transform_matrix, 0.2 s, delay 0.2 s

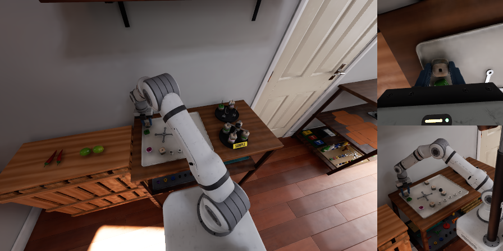R 640 284 888, 0 0 -100, -13 -99 0, 38. Base. Camera 1 133 1527, 65 -14 -74, -22 -98 0
matrix: 0.992 -0.125 -0.005 0.640 -0.125 -0.992 0.002 0.284 -0.005 -0.001 -1.000 0.888; gripper: 0.038
base: 0.000 0.000 0.000

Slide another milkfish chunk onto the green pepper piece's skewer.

matrix: 0.992 -0.125 -0.005 0.639 -0.125 -0.992 0.002 0.283 -0.005 -0.001 -1.000 0.891; gripper: 0.034
